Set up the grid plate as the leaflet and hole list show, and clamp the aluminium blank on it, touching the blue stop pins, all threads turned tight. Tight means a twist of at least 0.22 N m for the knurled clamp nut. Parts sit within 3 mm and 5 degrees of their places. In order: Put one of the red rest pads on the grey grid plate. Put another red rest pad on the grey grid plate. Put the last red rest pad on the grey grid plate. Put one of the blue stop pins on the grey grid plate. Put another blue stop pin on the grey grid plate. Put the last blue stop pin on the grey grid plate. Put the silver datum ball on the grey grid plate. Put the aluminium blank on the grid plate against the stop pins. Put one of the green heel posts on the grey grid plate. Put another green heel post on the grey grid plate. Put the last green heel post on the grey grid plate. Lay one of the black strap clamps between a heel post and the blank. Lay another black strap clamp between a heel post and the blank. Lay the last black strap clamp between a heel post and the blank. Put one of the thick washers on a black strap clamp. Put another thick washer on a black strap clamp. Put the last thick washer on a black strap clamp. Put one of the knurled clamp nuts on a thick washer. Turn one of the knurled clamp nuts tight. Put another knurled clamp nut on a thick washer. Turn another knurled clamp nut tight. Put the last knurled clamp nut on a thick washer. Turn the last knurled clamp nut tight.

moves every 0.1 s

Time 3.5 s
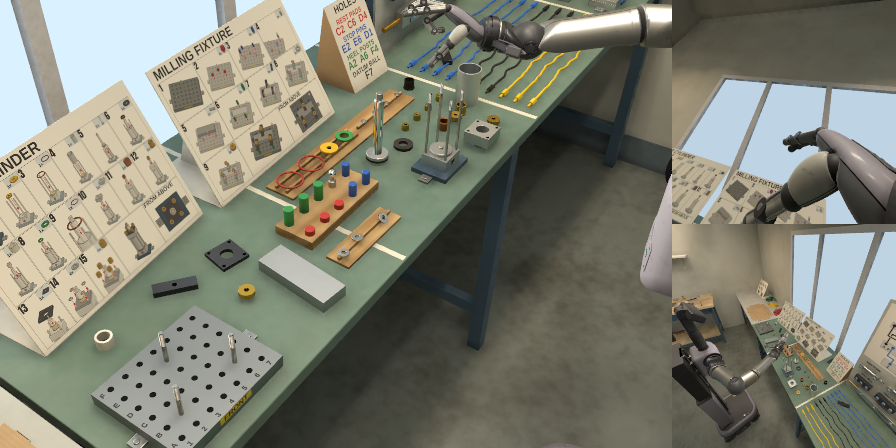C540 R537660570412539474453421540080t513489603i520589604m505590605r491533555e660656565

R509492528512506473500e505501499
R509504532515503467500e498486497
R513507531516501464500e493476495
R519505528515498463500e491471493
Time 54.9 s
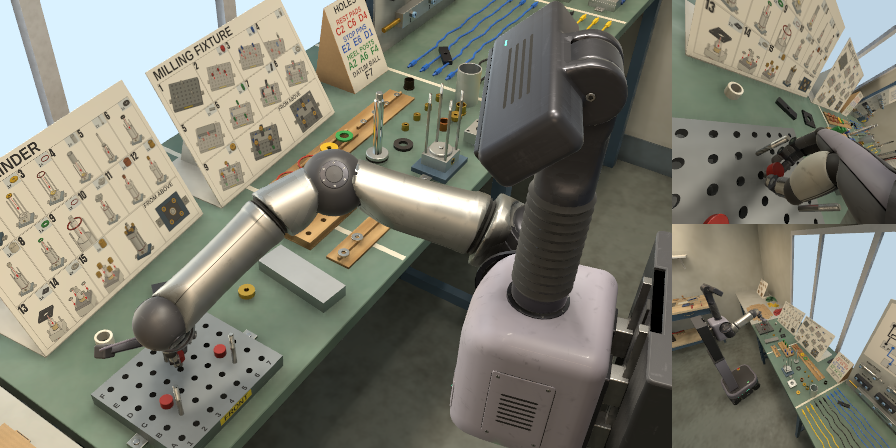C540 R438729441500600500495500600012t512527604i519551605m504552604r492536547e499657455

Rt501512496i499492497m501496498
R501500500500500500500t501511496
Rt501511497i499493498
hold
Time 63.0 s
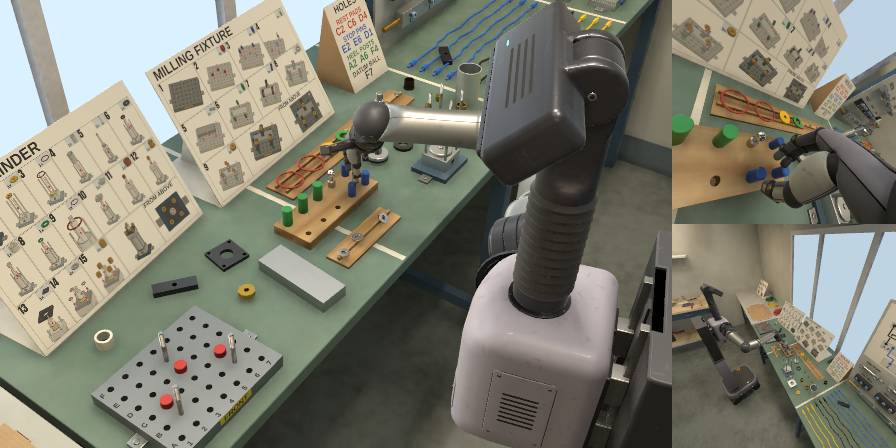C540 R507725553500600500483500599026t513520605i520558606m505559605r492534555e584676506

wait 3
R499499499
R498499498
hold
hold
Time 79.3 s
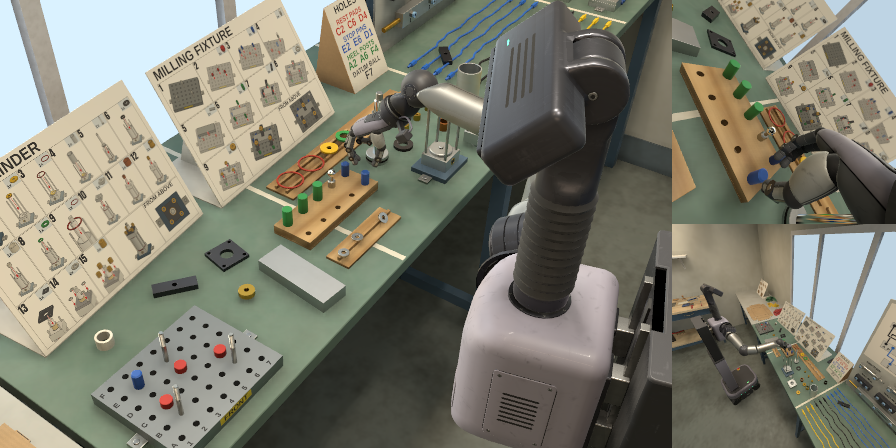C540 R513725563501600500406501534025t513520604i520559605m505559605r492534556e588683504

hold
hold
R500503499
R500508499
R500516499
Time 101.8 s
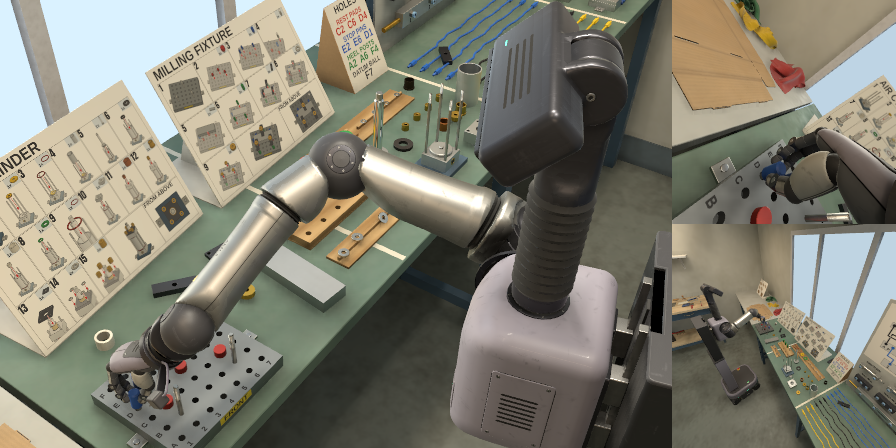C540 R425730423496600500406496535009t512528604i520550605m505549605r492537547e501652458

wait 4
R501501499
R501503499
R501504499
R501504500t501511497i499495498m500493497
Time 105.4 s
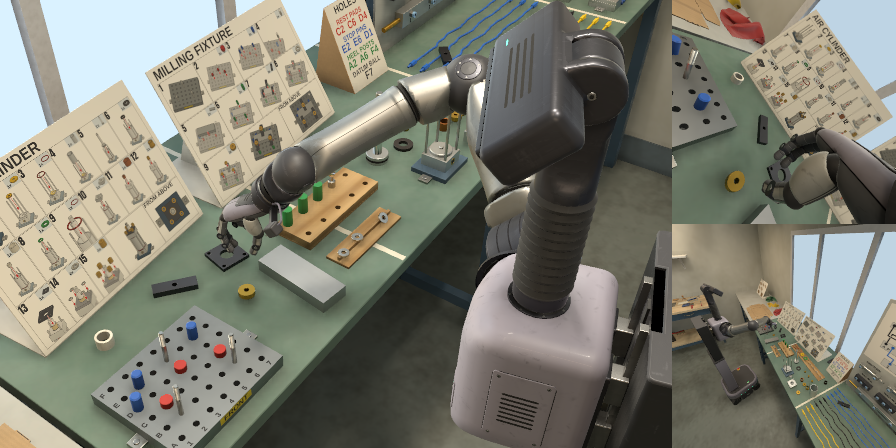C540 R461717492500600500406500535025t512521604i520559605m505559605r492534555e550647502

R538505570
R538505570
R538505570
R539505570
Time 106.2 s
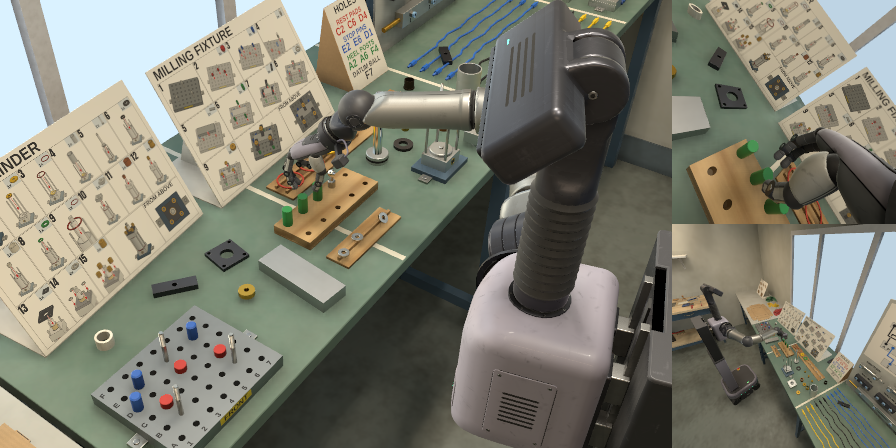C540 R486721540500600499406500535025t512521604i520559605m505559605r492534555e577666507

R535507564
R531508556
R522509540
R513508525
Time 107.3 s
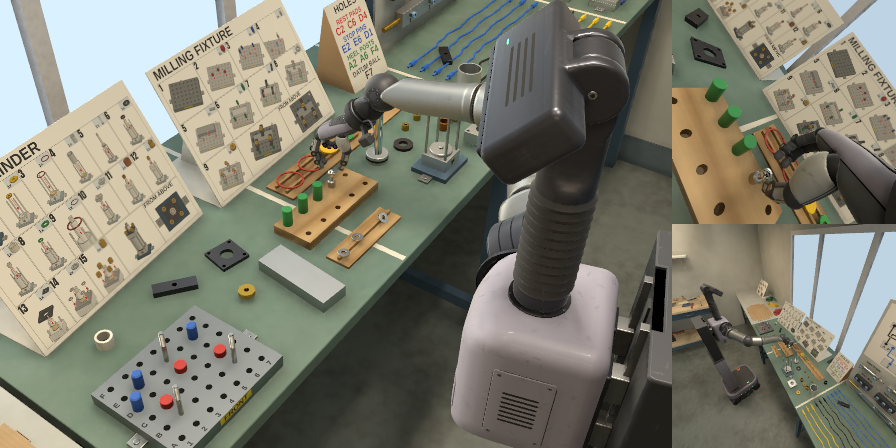C540 R496725560500600500406500535025t512521604i520559605m505559605r492534555e575666508

hold
R500502499
R500506499
R500513499
R500519499
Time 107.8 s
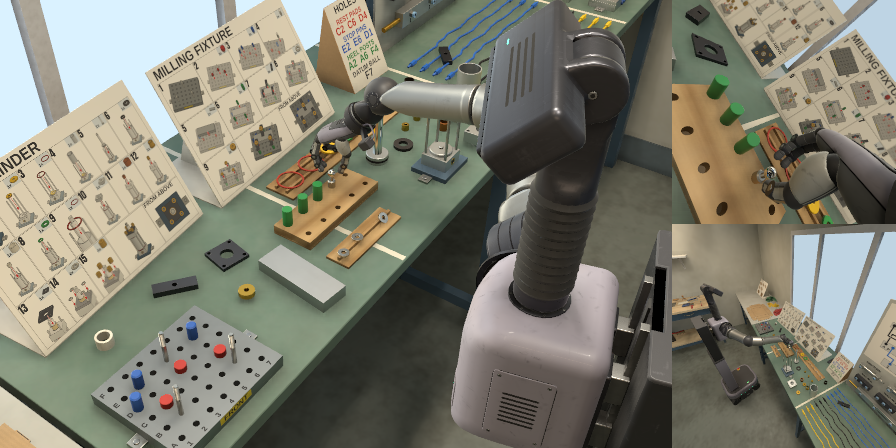C540 R496729560500600500406500535025t512521604i520559605m505559605r492534555e574667508

R500523499
R500523499
R500518499
R500511499
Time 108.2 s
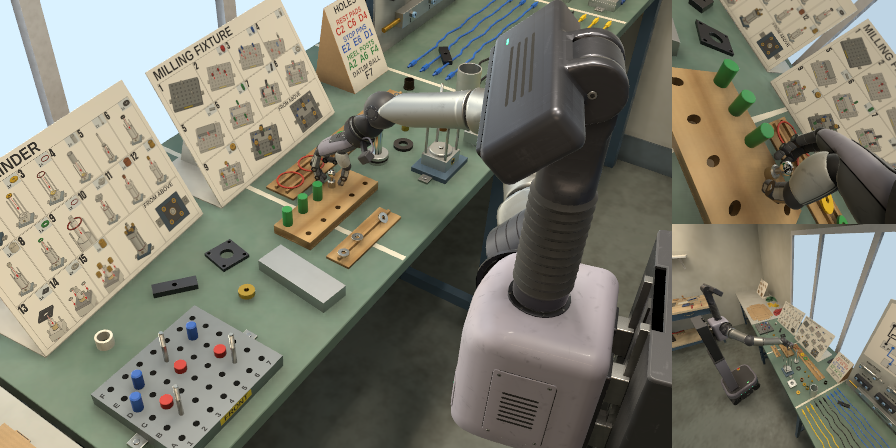C540 R496735560500600500406500534025t512521604i520559605m505559605r492534555e572667508

R500505499
hold
hold
Rt501504500i500497500m500496500
Ri500496500m500495500
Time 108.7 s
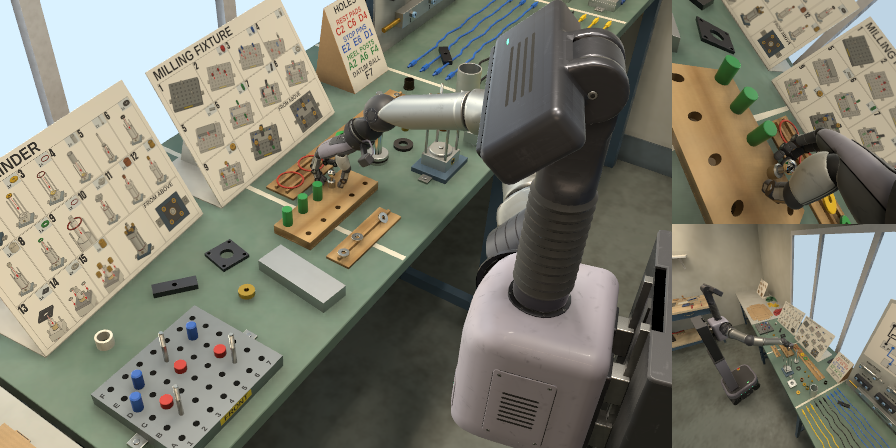C540 R496736560500600500406500534024t512521604i520558605m505558605r492534555e571667508

Rt501504500
Rt500503500i500496500m500495500
Rt500503500i500496500
Rt500503500i500496500
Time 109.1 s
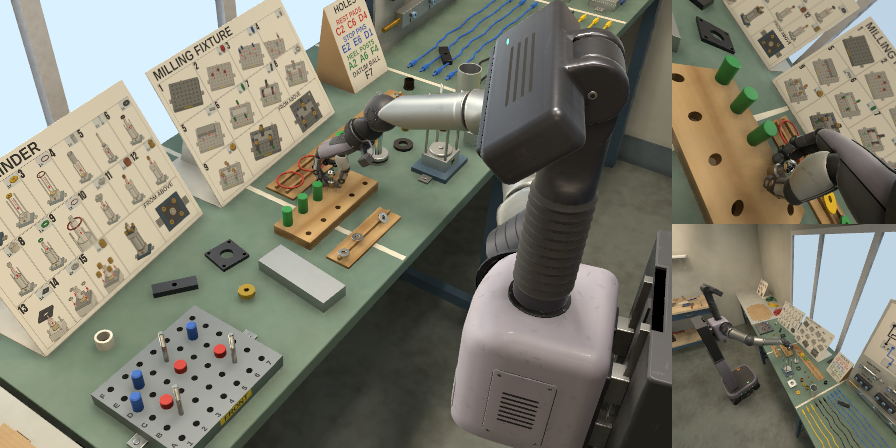C540 R496736560500600500406500534014t513526604i520553605m505552605r492534555e571667508

Rt500507498i499497499m500496498
Rt502518494i498492497m500491496r500500498
Rt503525489i498488496m500487494
Rt502523490i498489496r500500497
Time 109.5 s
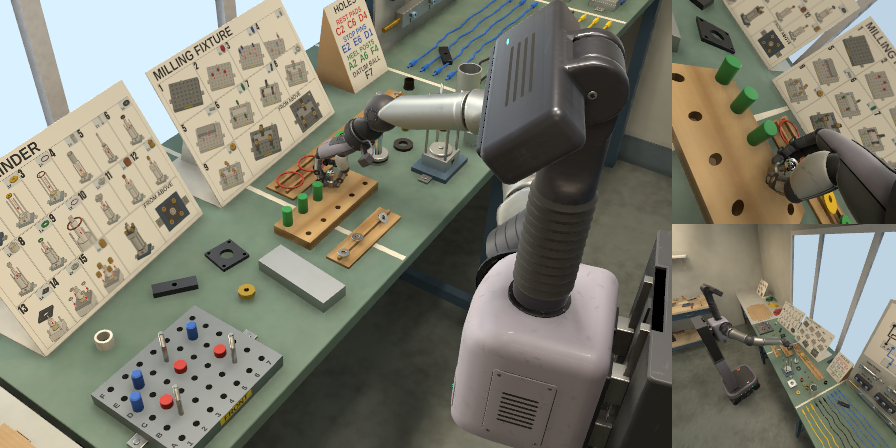C540 R496736560500600500406500535007t513530603i520550605m506550605r492534553e572667508

Rt502521491
Rt501518492i498491496m499490495r500500498
Rt501515494i499493497m499491496r500500498
Rt501512496i499495498m499493497r500500498
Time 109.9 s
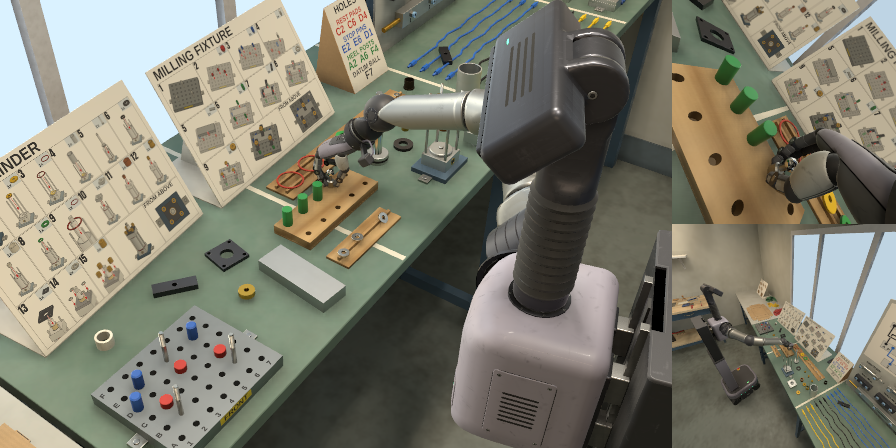C540 R496736560500600500406500535008t513530603i520550604m506550605r492534551e572667508

Rt500510497i499495499m499494498r500500498
R500497499t500508498i499496499r500500498
R500495499r500501498
R500487498t500507498m500495498r500501498
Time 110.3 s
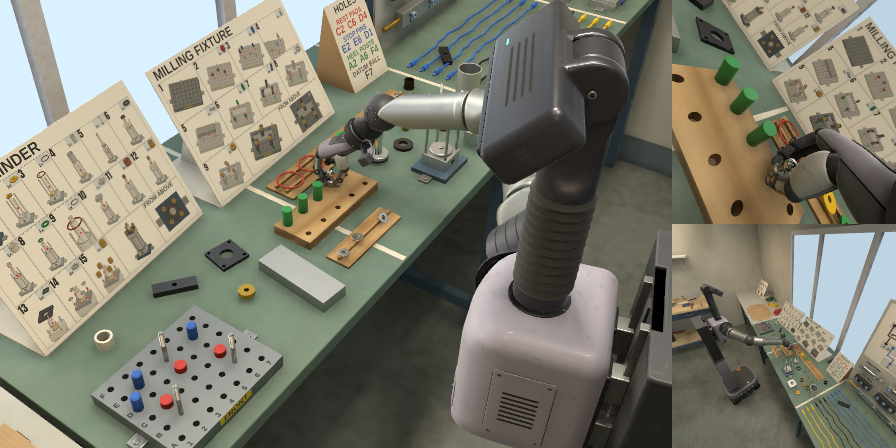C540 R496736560500600500406500535009t513529604i519550605m505550605r492534549e572667508

R499476496t500506498i500497499m500496498
R495465490500498500500t500505498i500498499m500497498r500501499
R488456480500496500500t500504499i500499500m500497499
R480458467500493500500t500505499e510499498
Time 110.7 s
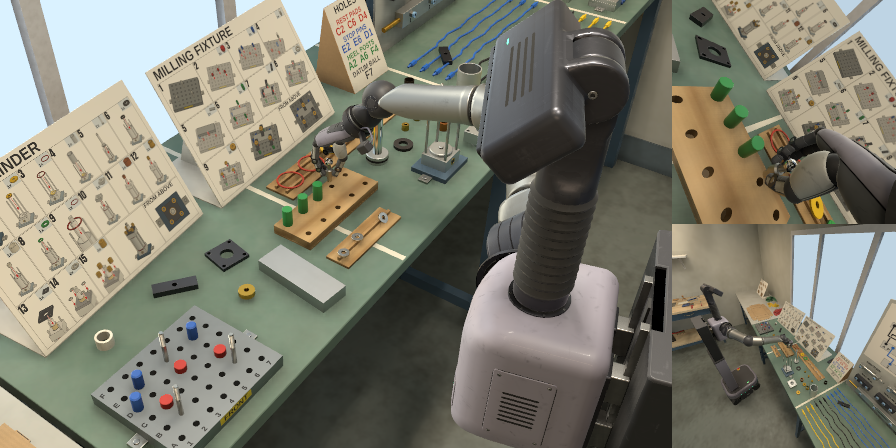C540 R494724556500600500405500532010t513528604i520551605m505550605r492536547e576666507

R471465453500491500500t500509497i499497499m500495498
R464477443500489500500t500510497i499496499
R459487436500487500500i499495499m500494498
R457495433500486500500t500508498i500496499
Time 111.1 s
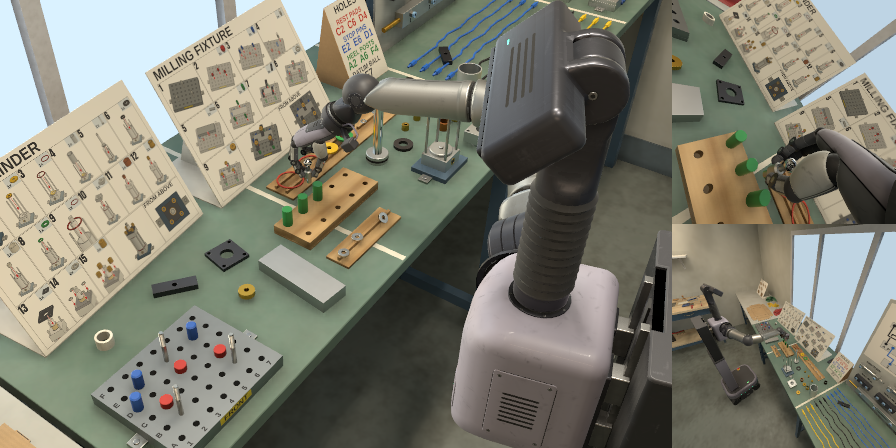C540 R484717541500600500402500522009t513529604i520551605m505550605r492536547e574664507

R457500431500486500500t500507498m499495498
R457503431500486500500t500506498i500498499m499496498
R457504431500486500500t500504499i500499500m500497499e464479496
R457505431500486500500t499503499m500498499r500500502e459481494
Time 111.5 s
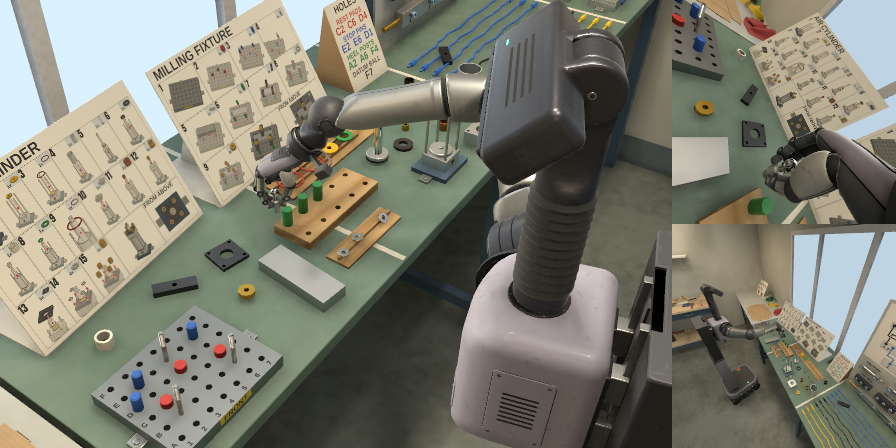C540 R470718518500600501400500506009t513528604i520550605m505550605r492536547e564655506

R457505431499486501500i500499500r500499502e455484492
R457505431499486501500t499502500i500499500r500499503e452486489
R457505431499486500500t500502500r500499503
R457507432500486500500t500501500i499500500m500499500
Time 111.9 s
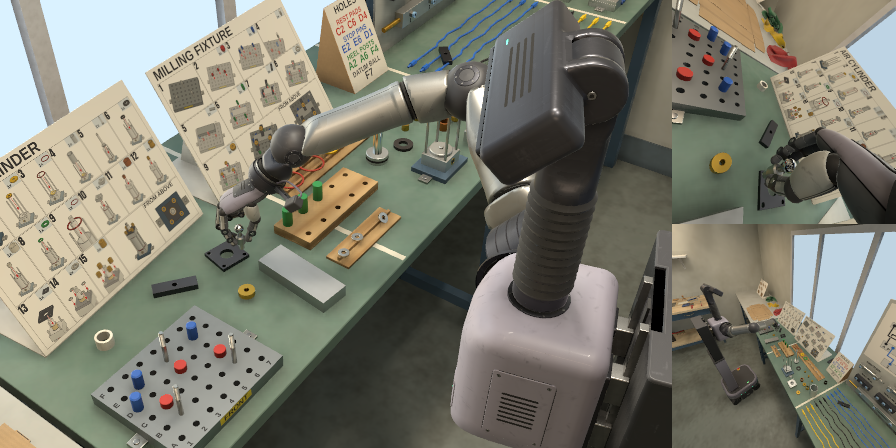C540 R456720496500600500401500490010t512527605i520550605m505550605r492535550e548650503

R457509432500486500500r500499502
R461513436500487501500r500500502
R466518445500489501500
R476520459500492501500r500500502e466512485
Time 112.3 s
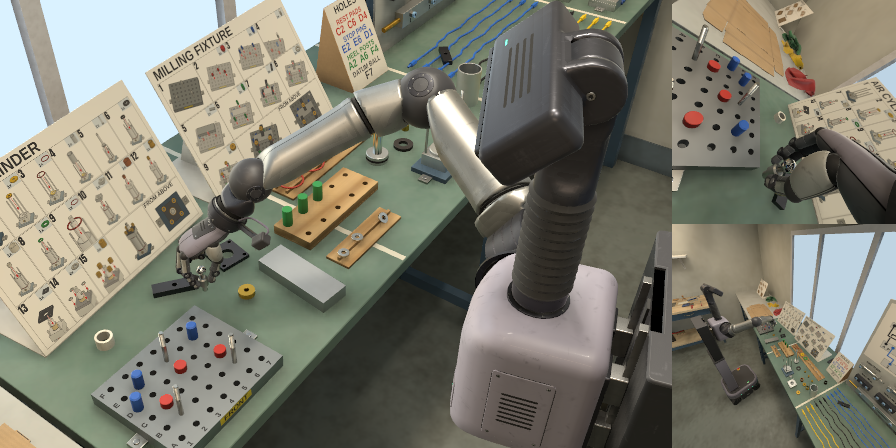C540 R442724475500600500403500475011t512527605i520551606m505550606r492534553e531649495

R485518475500495500500
R493513487
hold
hold
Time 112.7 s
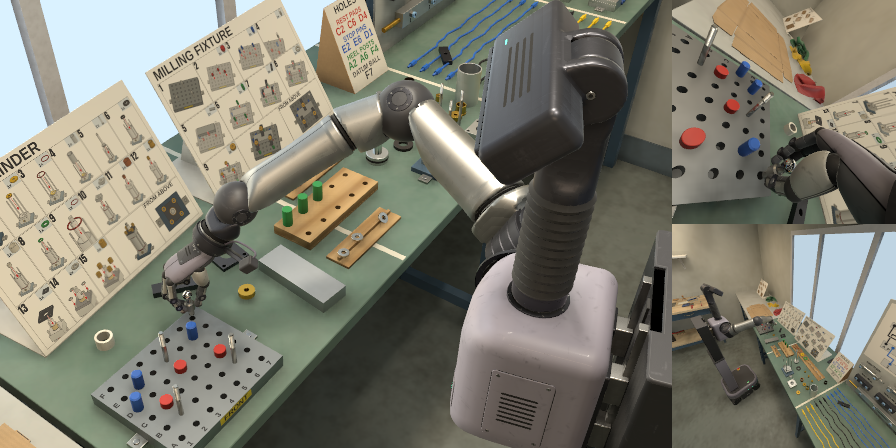C540 R439729468501600500404501470011t512527605i520551606m505550606r492534554e525652492

R501500499500500501500t500501500
hold
hold
R500498499
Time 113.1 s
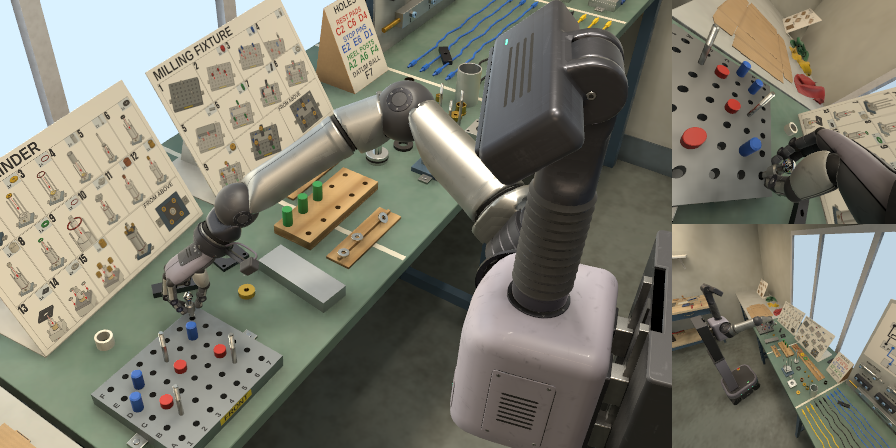C540 R439730468500600500404500470011t512526605i519551606m505550606r492534554e525652493

hold
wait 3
R500500498
R500501498r500500501
R500502498
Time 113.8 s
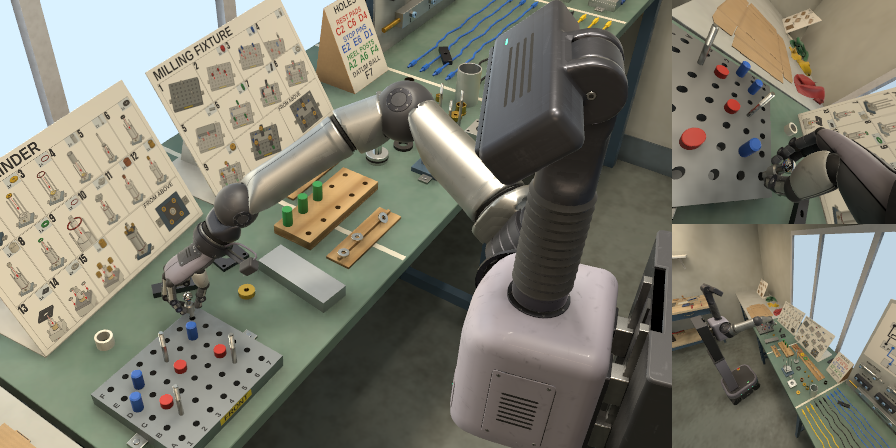C540 R438730468500600500404500470011t512526605i519551606m505550606r492534554e525652492

R500503499
R500503499
R500505499
R500506498
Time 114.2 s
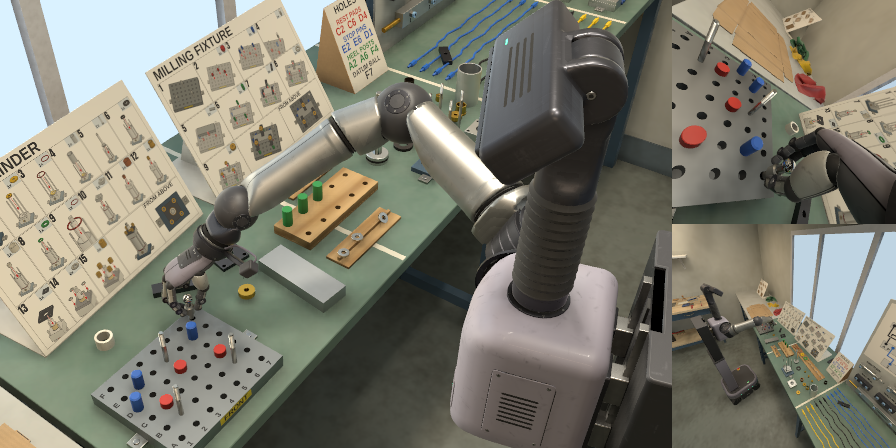C540 R438731468500600500404500470011t512526605i519551606m505550606r492534555e524653492

R501505498
R501504499
hold
hold
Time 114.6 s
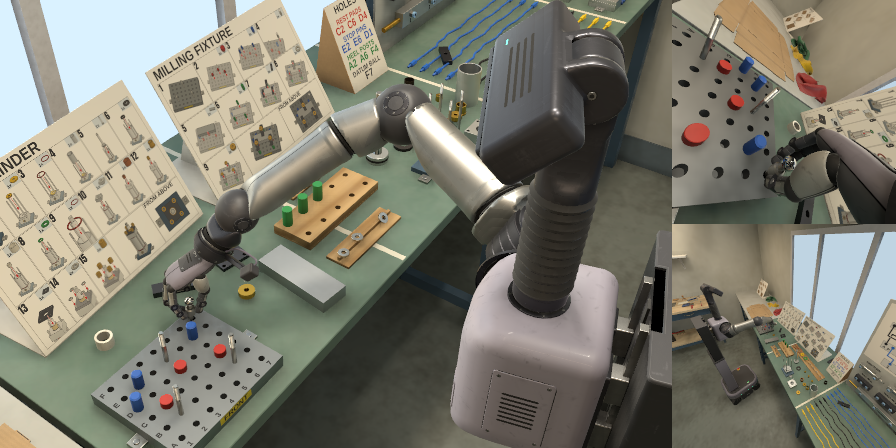C540 R438733468500600500404500470011t512526605i519551606m505550606r492534555e524654492

R500500499
hold
hold
hold
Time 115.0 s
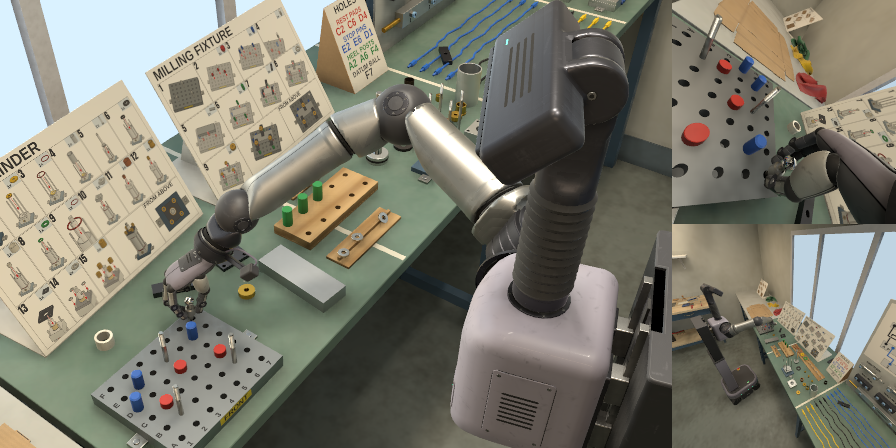C540 R438733468500600500404500470011t512526605i519551606m505550606r492534555e524654492

hold
R500501499
R500503499500499499500
R500504499
R500505499
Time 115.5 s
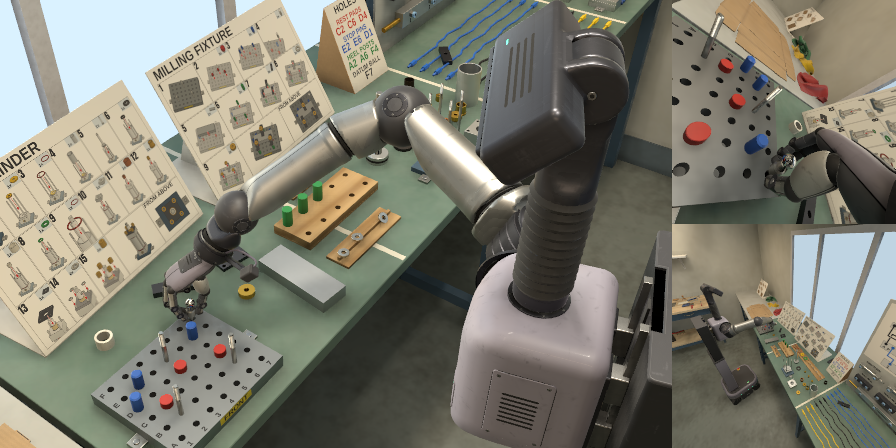C540 R438734468500600500405500470011t512526605i520551606m505550606r492534555e524654492

R500504499
R501504498
Rt500500499
Rt500499500i500501500m500501500
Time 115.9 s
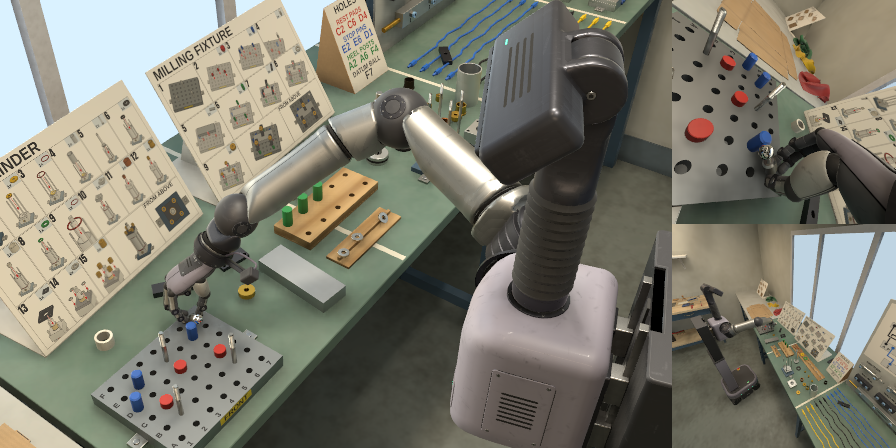C540 R438735468501600500405501470010t512527605i519551605m505549606r492534555e523655492

Rt500497500i500503500m500503500
Rt500495500i500504500m500504500
Rt500494500i500505500m500505500
Rt500492500i500506500m500507500
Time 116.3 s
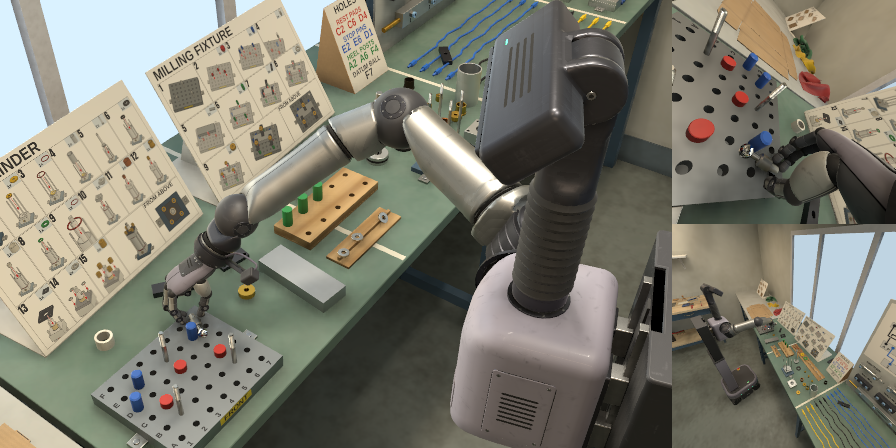C540 R439735468501600500405501470017t512523604i519554605m505553605r492534555e523655492

Rt500495500
Rt500498500
Ri501502500
Rt500501500
hold
Ri500499500
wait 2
R500496499
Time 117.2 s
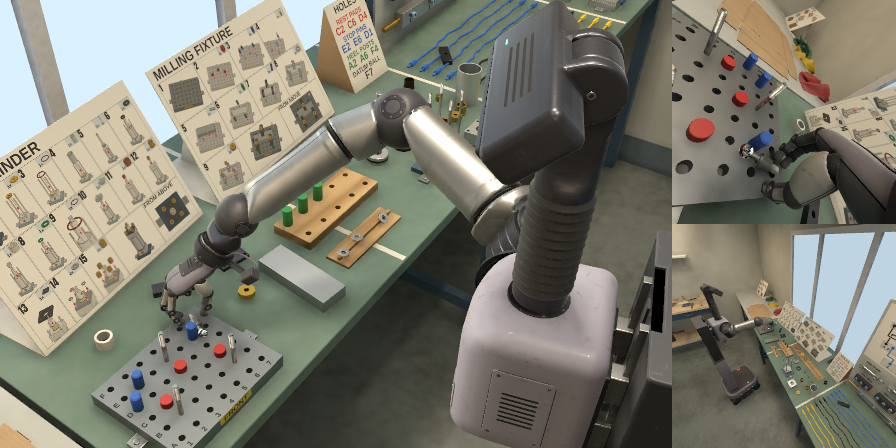C540 R439735468501600500405501470026t512520604i520558605m505558605r492534555e523655492

R500493499
R500489499
R500486499
R500486499
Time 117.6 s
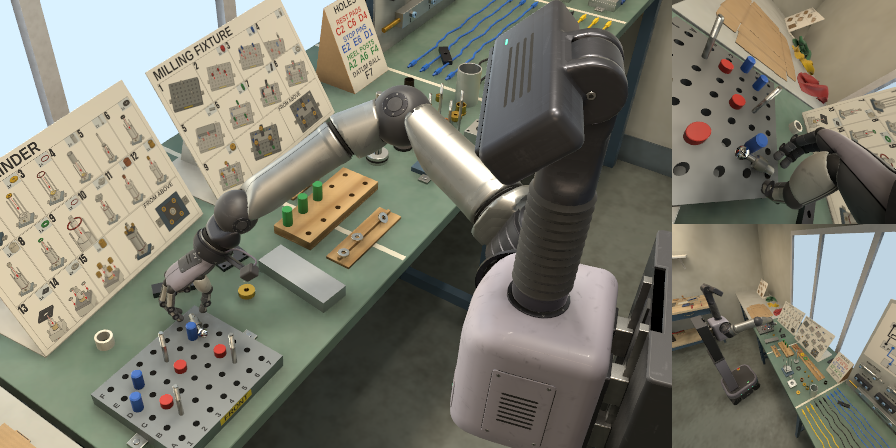C540 R438733468501600500405501470026t512520604i520558605m505558605r492534555e524654492

R500487498
hold
hold
hold
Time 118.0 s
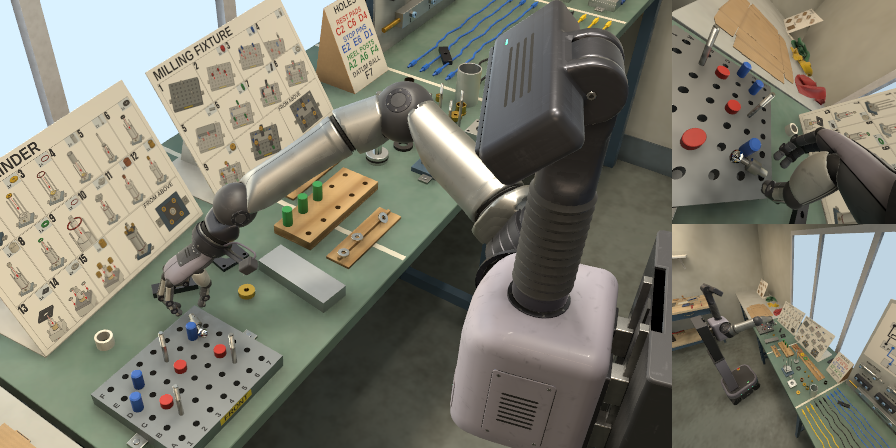C540 R438730468501600500405501470026t512520604i520558605m505558605r492534555e525653492

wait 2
Rt500497501i499505501m500497498
Rt500488502i498515502m499486488
Rt500478500i497524500m499480474
Rt501474498i495524498m500482466
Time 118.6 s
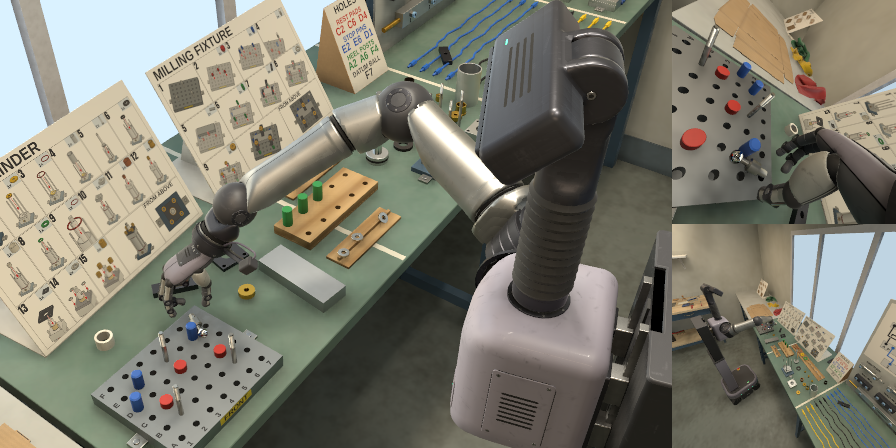C540 R438730468501600500405501470036t512509606i519572607m504545593r492534555e525652492

Rt501480497i495517497m501493473
Ri496508498m501499484
Rm501500492
Rm500499495
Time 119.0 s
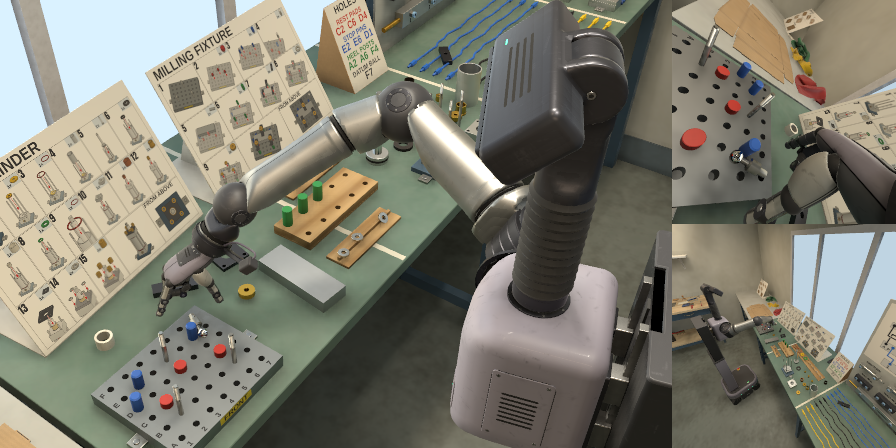C540 R438730468501600500405501470060t513490603i513588604m505538565r492534555e525652492

R501498499t500508501i499497501
R502493496500496501500t499517501i499489501
R504487493500490501500
R507483489500483500500t500512500i500488500
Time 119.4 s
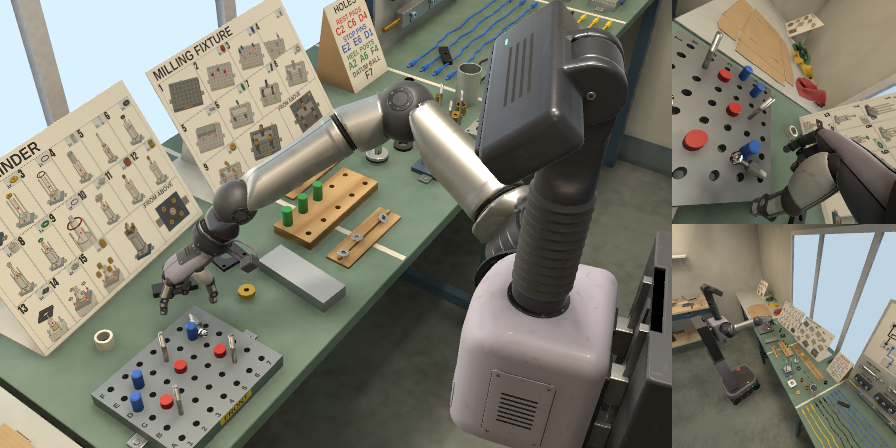C540 R439727467500600500407500464039t512505604i512578605m505537562r492534555e526654494

R508482487500479500500t500513500i500489500
R507487488500482500500t500512500i500488500
R505493491500487500500t500507500i500488500
Rt500503500i500495500
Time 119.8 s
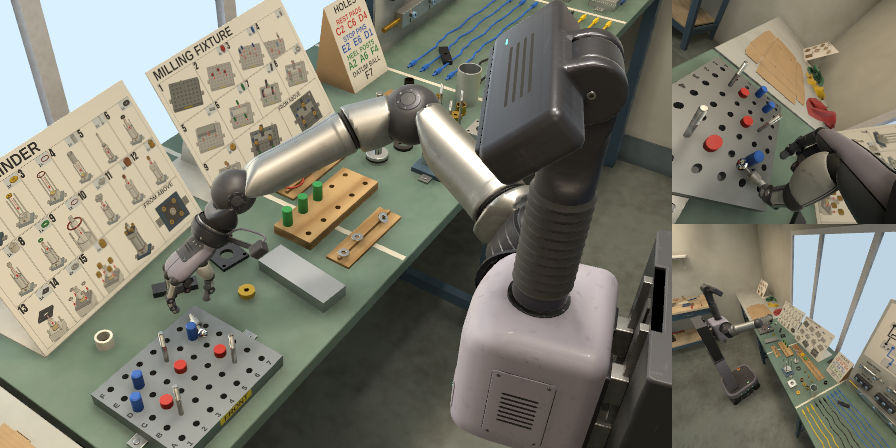C540 R441724464500600500415500447022t512516604i512566605m505537562r492534555e528656495

Rt500501500i500495500
Rt500499500i500499500
Rt501507499i501490499m500500499
Rt500502500i500498500m501500500
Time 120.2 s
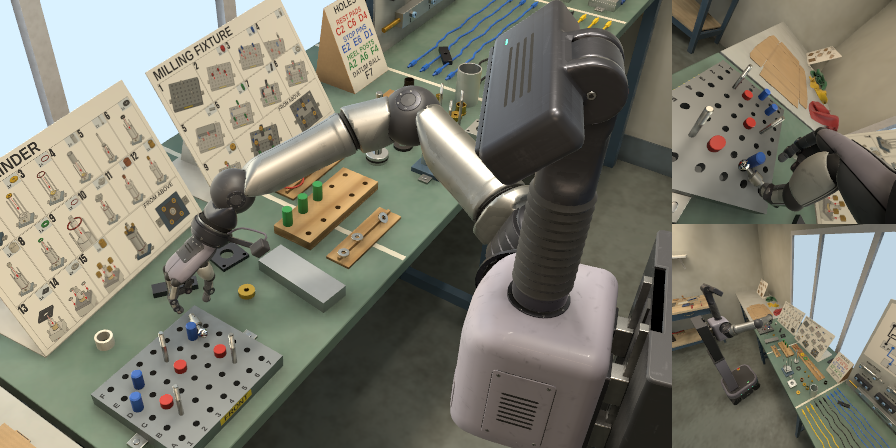C540 R441723463500600500416500445019t512517604i513561605m505536562r492534555e528656496

Rt501510498i501490498m500500499
Rt500499500i500502500m500500501
hold
Ri499505501
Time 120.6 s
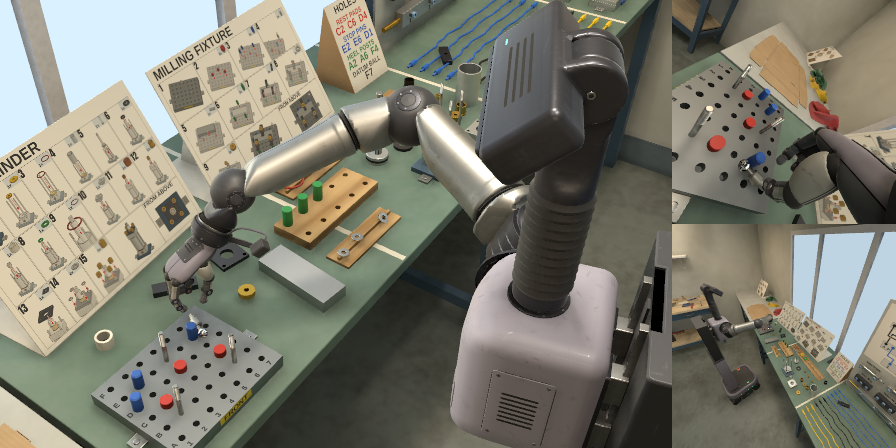C540 R441724463500600500416500445013t513521604i513558605m505536562r492534555e528656496

hold
hold
R500503499499500499500
R499507500497500498500
R499515501495501497500
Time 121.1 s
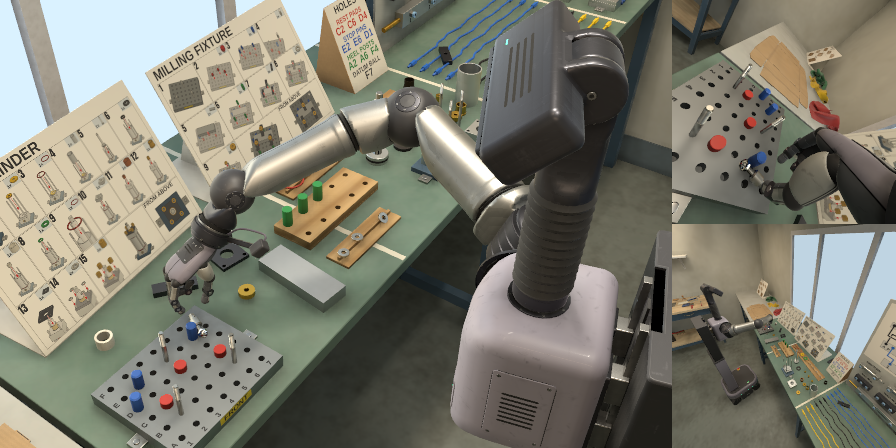C540 R441724463501600499416500445016t513519604i513560605m505536563r492534555e527657496

R499520501494501497500
R499523501496501497500
R500522500
R500517499
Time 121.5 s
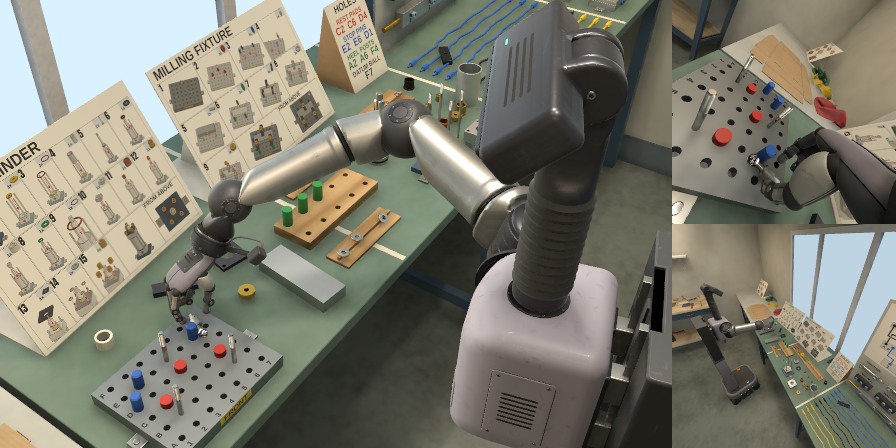C540 R441732464505600493416501446016t513519604i513560605m505536563r492534555e525663495

R500512499499500500500
hold
hold
hold
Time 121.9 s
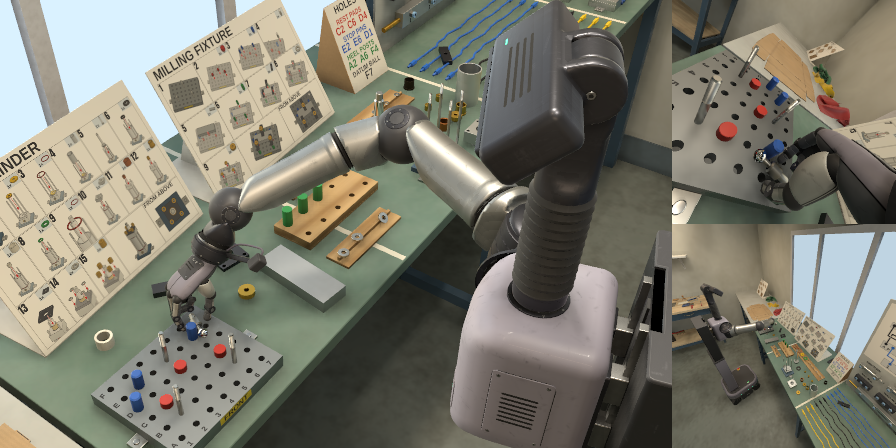C540 R441735464505600492416500446016t513519604i513560605m505536563r492534555e525665495

R501499498t500504500i500495500
Rt500509500i501491500
Rt500505500i500495499m500500499
Rt500501500i500497500m500501500
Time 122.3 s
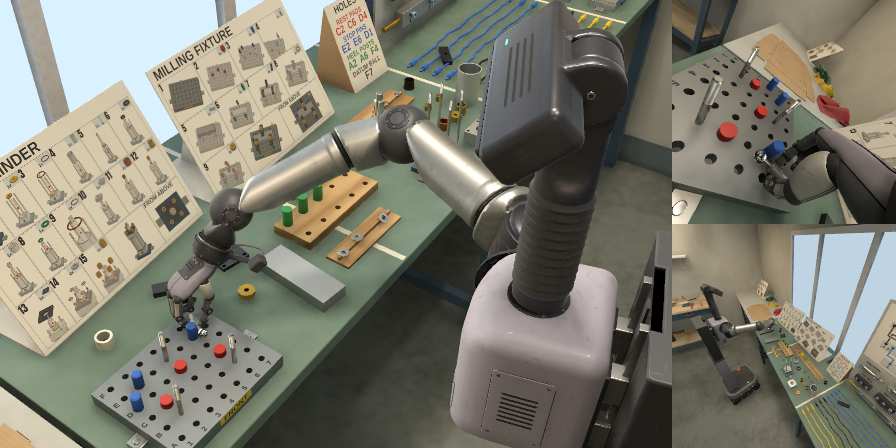C540 R441735464505600492416500446007t513525604i513553605m505536562r492534555e525664496

Rt500503500i500496500m500501500
Rt500503500m500500501
hold
Ri500496499
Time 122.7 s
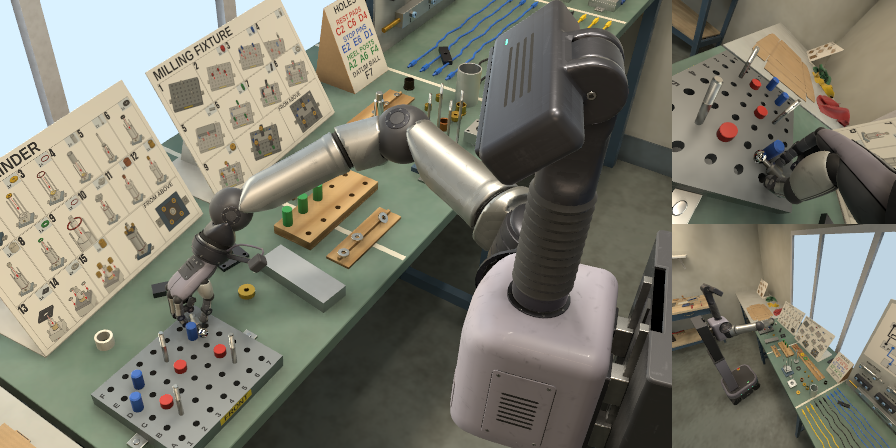C540 R441735464505600492416500446005t513526605i513551606m505537563r492534555e525664496

Rt501508498i502490497m500500498r500500499
Rt501515495i503484494m500500497r500500497
Rt502517494i503484493
Rt501518494i502483494m500500497
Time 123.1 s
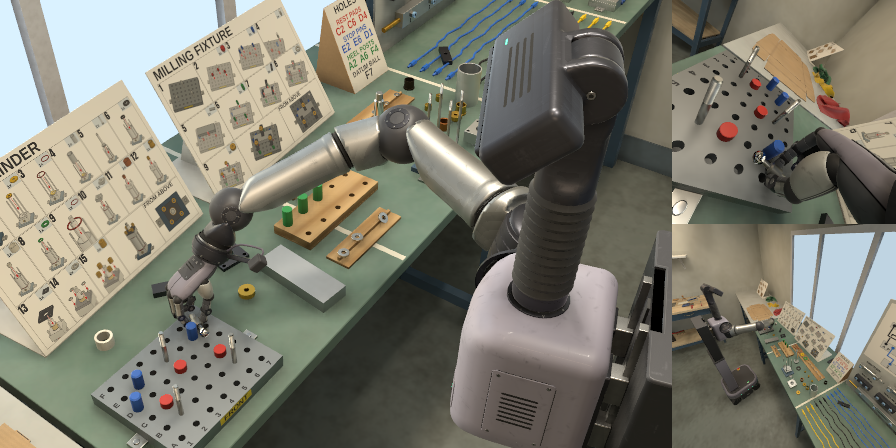C540 R441735464505600492416500446003t513527604i514549605m505537560r492534552e525664496

Rt502517494m500500497r500500498
Ri503484494r500500498
Rm500500497r500500498
Rt502515495r500500498
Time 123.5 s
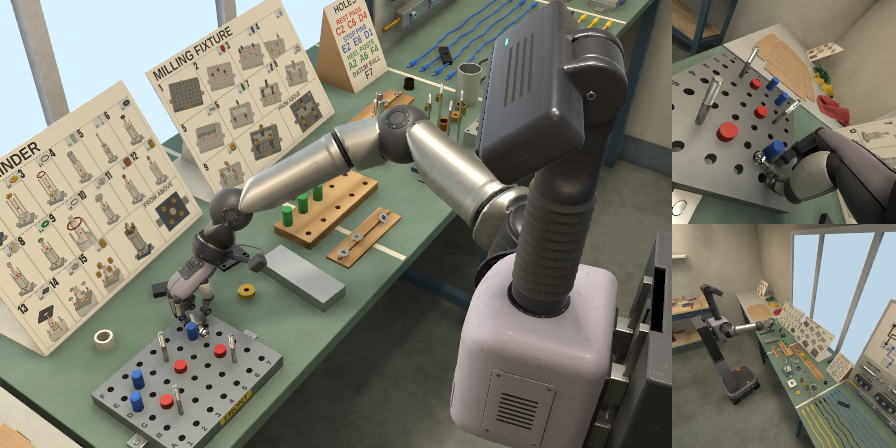C540 R441735464505600492416500446003t513527604i514549606m505537557r492534550e525664496

Ri502485494m500500497r500500498
R500498499t502514496i502486495r500501498
R500496499t502513496i502487495m500500498
R500491499i502487495m500500498r500501499
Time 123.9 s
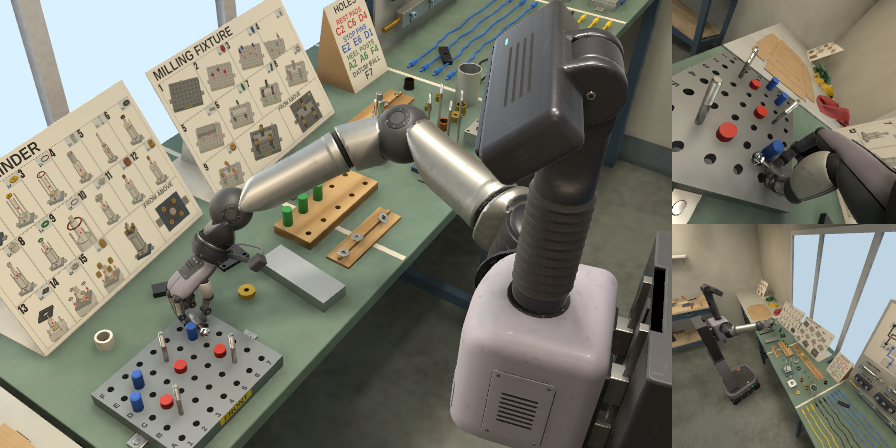C540 R441734464505600492416500446004t513527604i515549606m505537554r492535548e525664496

R500483499t502512496i501488495m500501498r500501499
R501477496501500500500e505489501
R503473492502500501500t502513496e506485501
R504475484503500502500t502516495i501485494e506483500
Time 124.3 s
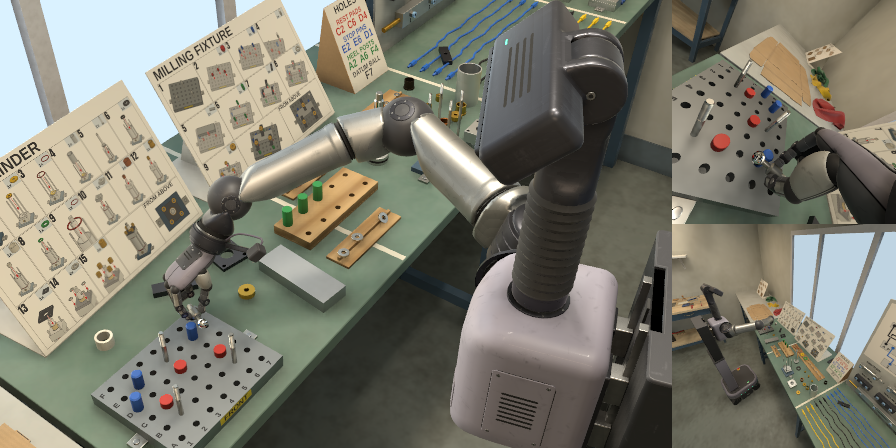C540 R441727463504600494416500446004t513527604i514550605m505538553r492536547e526661496

R506482474503500502500t503517494i502484493
R508491466504500502500
R509499461504500502500
R509504460503500502500t502517494
